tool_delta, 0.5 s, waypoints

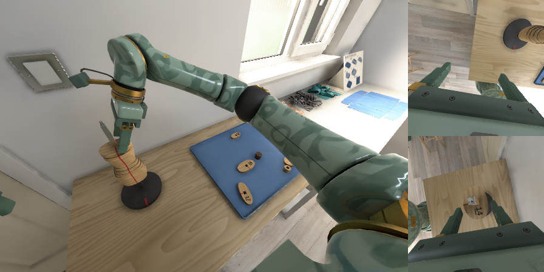R -226 253 266, -39 89 -25, -54 0 84, 65. L -364 221 55, 0 100 0, 88 0 47, 110. Base. Head -28 42. Camera 519, 0 67 74, 100 0 0

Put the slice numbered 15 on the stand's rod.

R372477396501485500494 L500501500500500500500 B500500500
